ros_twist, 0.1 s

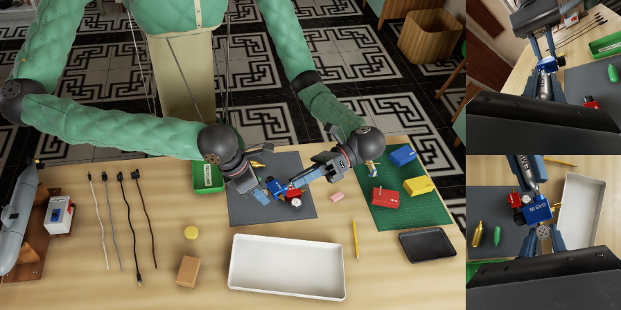R 857 72 135, 15 47 -87, 98 2 18, 27. L 853 160 154, 18 -96 -23, -72 3 -69, 21. Camera 1373 -118 920, -64 15 -76, 24 97 -2

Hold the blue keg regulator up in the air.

right_twist: {linear: {x: 0.000, y: 0.001, z: 0.000}, angular: {x: 0.00, y: 0.00, z: 0.00}}
right_gripper: {position: 0.000}
left_twist: {linear: {x: -0.002, y: 0.004, z: -0.006}, angular: {x: 0.37, y: -1.88, z: -0.38}}
left_gripper: {position: 0.000}
